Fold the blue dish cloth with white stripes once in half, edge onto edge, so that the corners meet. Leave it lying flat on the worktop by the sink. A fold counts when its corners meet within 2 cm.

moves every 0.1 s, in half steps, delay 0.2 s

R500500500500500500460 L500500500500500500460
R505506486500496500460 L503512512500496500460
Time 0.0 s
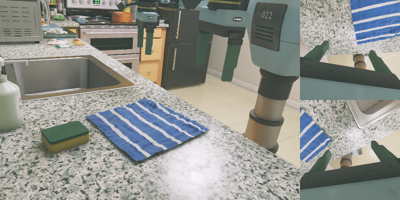C523 R498546473501600500474500596110e522500543 L537534385500600501474499597110e591492334

R516516464500488500460 L508528533500488500460
R524528446500480500460 L511548550500480500460
R528536434500476500460 L515560558500476500460
R529542432500474500461 L515570558500474500461
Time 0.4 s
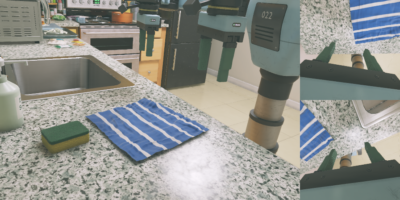C523 R501549467501600500466500594063e520502538 L538540391500600501466499594063e589493336

R529548432500474500500 L514576552500474500500
R526556437499474502500 L512582545500474500500
R524562443499474502500e500518473 L510586537500474500500e476536517
R518560458500478500500e501530461 L507576527500478500500e482532514
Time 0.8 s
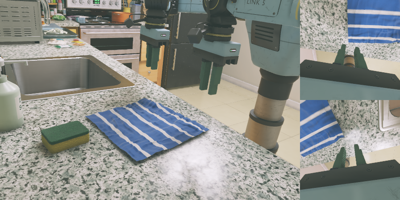C523 R507559452500600500448500586024e519507526 L541556402500600500448500586024e582501339

R511548474502482501500e503530472 L504558518500482500500e489528509
R508532486500488500500 L501536508502488501500e496520505
L500516503e501506498
Le502498497
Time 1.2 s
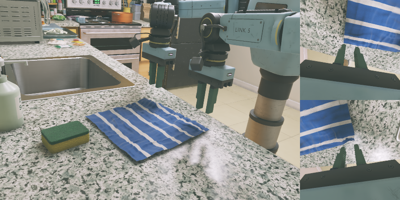C523 R510570446500600500437500578024e519512520 L542570406500600500437500578024e579506342

hold
hold
R500502500
R500508500 L500506500
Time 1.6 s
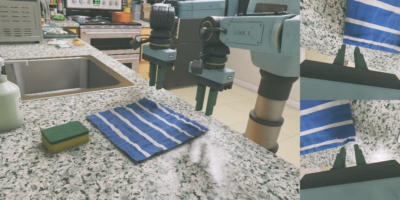C523 R510570446500600500437500577024e519512520 L542570406500600500437500578024e579506342

R498528499 L501526498
R498548496 L500544497
R498556496 L500550497
R498550499 L500544497
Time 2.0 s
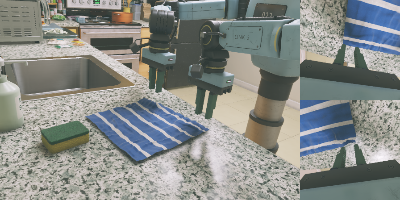C523 R510575445500600500437500577024e519515519 L542575406500600500437500578024e579509342

R500534500 L501530498
R500522500 L500518500
R500512500 L500510500
R500508500 L500506500
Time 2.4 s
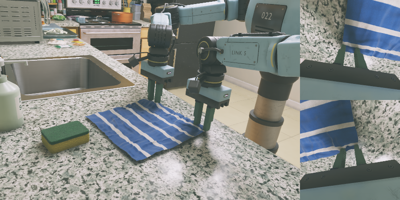C523 R510583445500600500437500578024e520519518 L542582406500600500437500578024e580513342

R500506500 L500506500
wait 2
R501506498 L499504502
R502506497500500500493 L498504503500500500492
R505506496 L496504505
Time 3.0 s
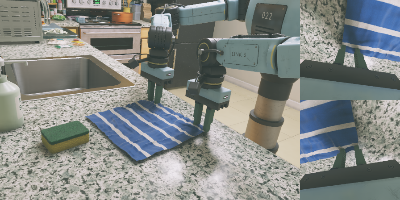C523 R510584445500600500437500578024e520519518 L542582406500600500437500578024e579513342

R505506496500500500490 L495504506500500500490
R505506496 L496504505500500500495
R506506495501500498494 L495504504500500500493
R507506493501500498494 L495504504500500500494
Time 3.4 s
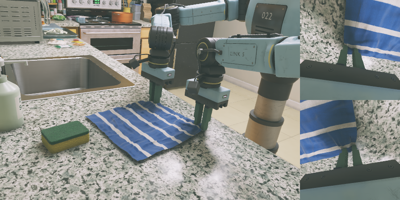C523 R510584445499600500437500578013e520520518 L541582407500600500437500578012e578513343

R510506490 L498504503
L499504502
hold
R510506490
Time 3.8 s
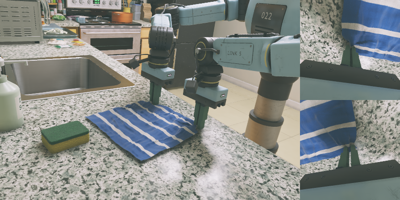C523 R510584445499600501437498578007e520519517 L540582408500600500437500577003e578513344

hold
R510502490 L501500498
R510500490 L501498498
L500498497
hold
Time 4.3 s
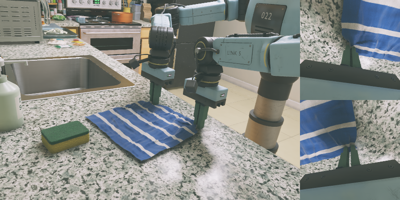C523 R510584445499600501437498578006e520519517 L540582408500600500437500578003e578513344

R510500490
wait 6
R513476485 L500478497
R517448483 L500454497
R512424487 L501430498
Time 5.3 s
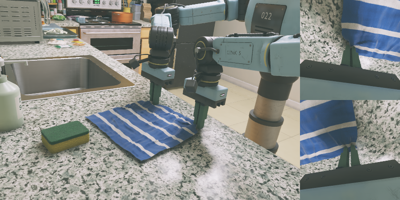C523 R511582444499600501437499578005e520519517 L540580408500600500437500578003e578512344

R506412499498500499495 L503414502e500454497
R504406505 L502406504e498446499
R504436505 L502438504
hold
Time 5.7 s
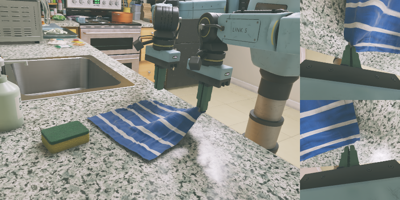C523 R513564443500600500437500578000e519509517 L541563408499600500437500578003e578503343

hold
R500500500 L500500500
hold
hold
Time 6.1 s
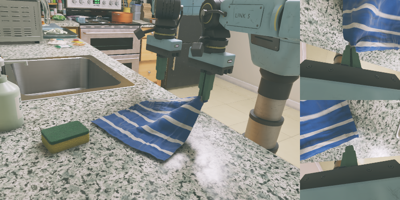C523 R513561443500600500437500578000e518508517 L541560408500600500437500578003e578502343

hold
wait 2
L500500500
R497504500500500500524 L498506499
R490520500 L498528499
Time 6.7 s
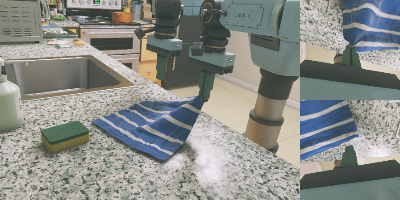C523 R513561443500600500437500578000e518508517 L541560408500600500437500578003e578502343

R486538502 L498552499
R485550504 L498568499
R485554504 L498572499
R489548502 L497558500
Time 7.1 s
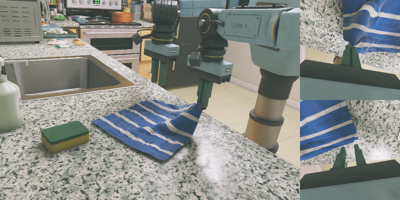C523 R511568443500600500437500578024e519511517 L540570408500600500437500578003e578507343

R496536499 L498540499
R498518499 L500520500
R500506500
hold
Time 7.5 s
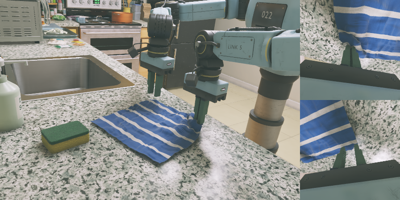C523 R509576444500600500437500578024e519515517 L540579408500600500437500578003e578512344

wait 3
R500510500
R501528498
R501538498
R501536498
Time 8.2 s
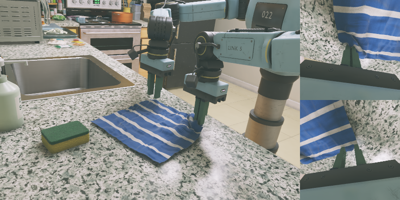C523 R509579444500600500437500578024e520517517 L540579408500600500437500578003e578512344

R501526498
R500518500
R500512500
hold
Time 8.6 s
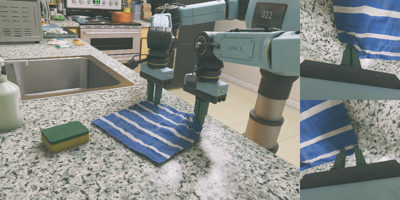C523 R509584443500600500437500577024e520519516 L540579408500600500437500578003e578512344

R500508500
R500506500
hold
hold
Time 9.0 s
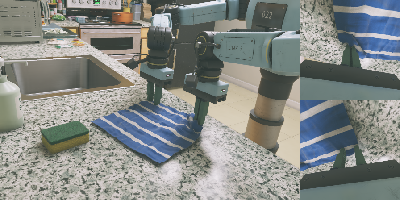C523 R509584443500600500437500577024e520519516 L540579408500600500437500578003e578512344

R501506498
R502506497500500500492
R505506496
R505506496500500500490
R506506495500500500495
R507506493500500500492
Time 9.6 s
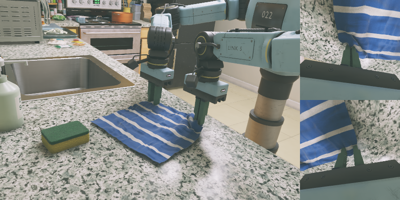C523 R509584443500600500437500578015e520519516 L540579408500600500437500578003e578512344

R507506493500500500494
R506506495
R504506498500500497495
hold
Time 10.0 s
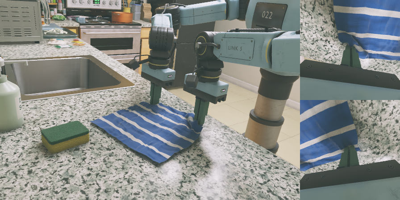C523 R510584442499600500437499578003e520519515 L540579408500600500437500578003e578512344

hold
R503504500500500500500
R503502500
R502498501
hold
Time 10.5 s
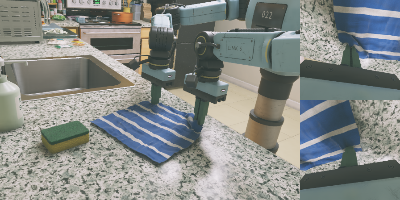C523 R511584441500600500437500578000e520519515 L540579408500600500437500578003e578512344

hold
hold
R502490501500500500524 L494500505
R502480504 L489500512
R496478509 L487500515
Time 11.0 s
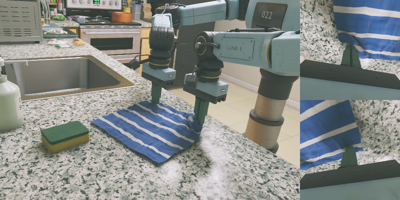C523 R511584442500600500437500578000e520519515 L540579408500600500437500578003e577512344

R491486513 L489500515
R491492509 L493500510
hold
hold
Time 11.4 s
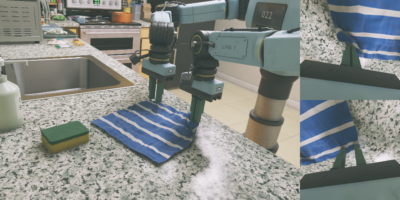C523 R510580444500600500437500578024e520517517 L538579411500600500437500578003e575512347

hold
hold
R500506500
R500516500
R500524500
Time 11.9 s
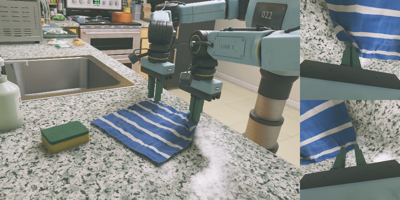C523 R510580444500600500437500578024e520517517 L537579411500600500437500578003e575512347

R501522498
R501518498
R500514500
R500512503
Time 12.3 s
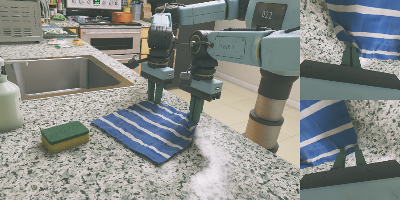C523 R510584443500600500437500578024e520519517 L537579411500600500437500578003e575512347

R500510503
R500508503
R500506503
hold
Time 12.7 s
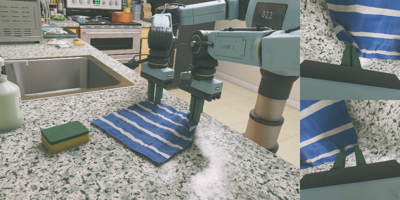C523 R510584443500600500437500578024e520519517 L537579411500600500437500578003e575512347

hold
R498506503
R496506505500500500492
R495506506
R497506508500500500492
R495506506
R495506506501500498494
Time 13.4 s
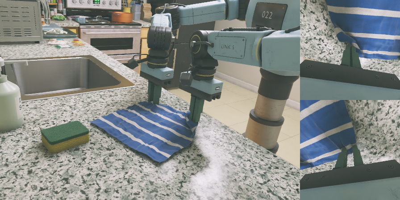C523 R509584444500600499437501578011e520519518 L537579411500600500437500578003e575512347

R495506506503500500494
R496506505500500500500
hold
hold
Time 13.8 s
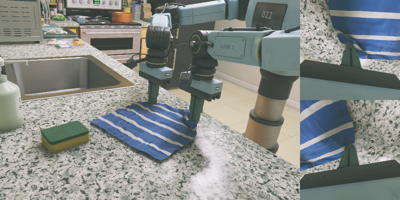C523 R508584445500600500437500577003e520519518 L537579411500600500437500578003e575512347

hold
R500504503
R499502504
R499498504
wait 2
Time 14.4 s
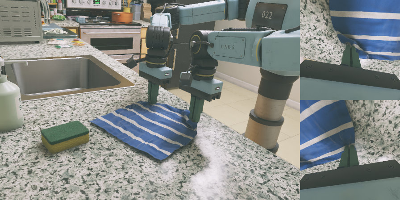C523 R508584445500600499437501577003e520519519 L537579411500600500437500578003e575512347

R500500500
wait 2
R499496502 L497498500
R498492503 L496496502
R496490505 L496496505
R498490506 L496496505
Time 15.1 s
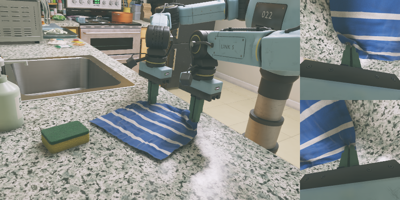C523 R508583446500600499437500577003e520518519 L537579411500600500437500578003e574512347

R496488505 L498496503e496490502
R498488503 L498496503
R498486503 L498496503
R496486502 L499496502
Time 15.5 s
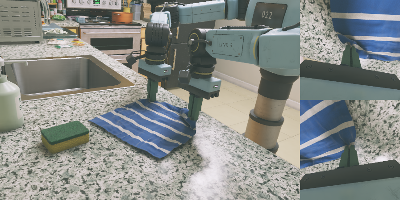C523 R507581447500600500437500577002e520517520 L536578412500600500437500578003e573511348

R497484500 L499494502
R498484499 L500496500
R498484499 L500496500
R498482499 L500496500
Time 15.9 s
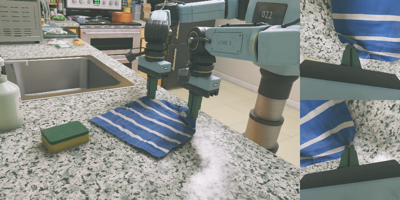C523 R507579447500600500437501577002e519516521 L536577412500600500437500578003e573510348

R498486499 L500496500
hold
R500498500500500500500
hold
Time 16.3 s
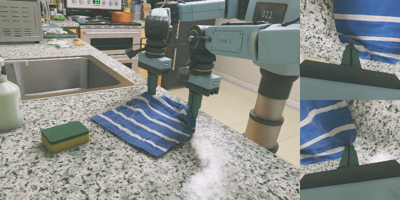C523 R507577447501600500437501577002e519515521 L536576412500600500437500578003e573510348

R498496499
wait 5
R500494500
R500492503
R500490503
R502490501
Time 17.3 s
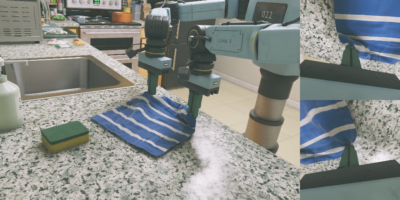C523 R508576448501600500437501577002e519515521 L536576412500600500437500578003e573510348

R502490501
R502492501
R502492501
R500492500
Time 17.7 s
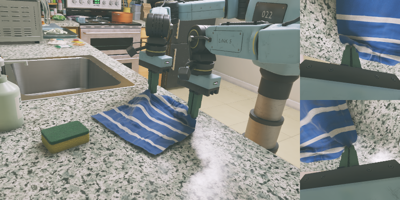C523 R508575448501600500437501577002e519514522 L536576412500600500437500578003e573510348

R500492500
R500492500
R498490499
R498490499
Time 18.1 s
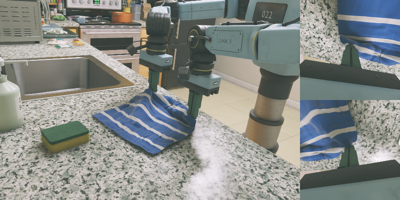C523 R508574448501600500437501577002e519514522 L536576412500600500437500578003e573510348

hold
R502502501
hold
hold
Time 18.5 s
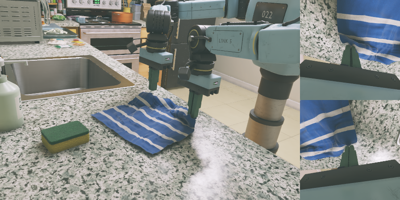C523 R508573448500600500437501577000e519513522 L536576412500600500437500578003e573510348

R500500500
R500500500500500500524
R500492500 L506502492
R500482500 L517506480
R497470498 L524512473
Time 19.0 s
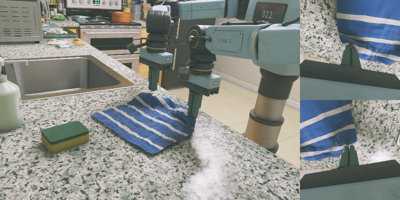C523 R508573448501600500437501577017e519513522 L536576412500600500437500578003e574510347

R489462495 L524516473
R479462492 L520520480
R474468489 L512520487
R473476486 L507516493
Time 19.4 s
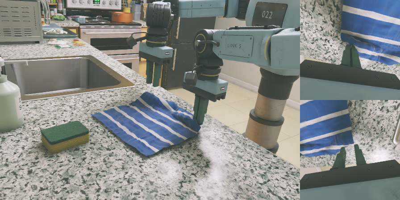C523 R506566447500600499437501577024e519509521 L541579407500600500437500577003e579512343

R473486486 L502512497
R479492488 L500508500
R486496492 L500506500
R494498495
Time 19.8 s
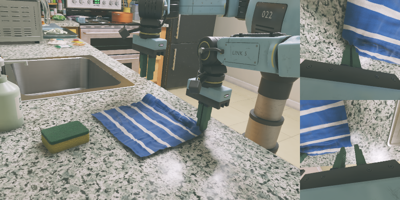C523 R501562445501600500437501577024e518507517 L542582405500600500437500578003e580513342

hold
hold
hold
L502502497
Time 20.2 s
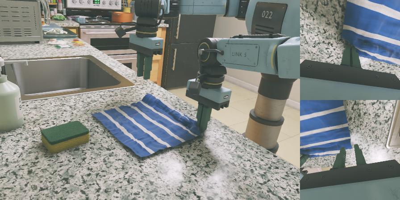C523 R499561444500600500437501577024e518507516 L542582405500600500437500578003e580513342

L504502495500500500510
L505502494
L506502495500500500516
L506502495
L505502494500500500506
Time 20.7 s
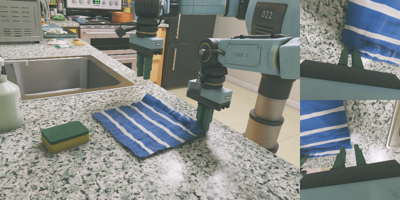C523 R499561444500600500437501577024e518507516 L543582404499600500437500578019e581513341

L506502492
L505500494
R495500494496500505500 L504490495
R487500488493500510500 L498478496
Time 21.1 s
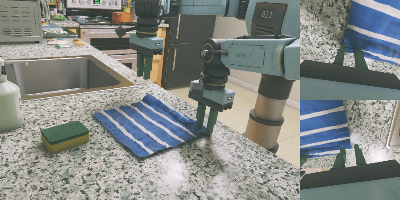C523 R499561444500600500437501577024e518507516 L544582403499600500437499578025e583513340

R476504478489502512500 L482460487498500503500
R466510468487502515500 L465448473493502507500
R458516460487502518500 L444450457491502509500e501466496
R451520455488502516500 L431460448493502510500e498466499
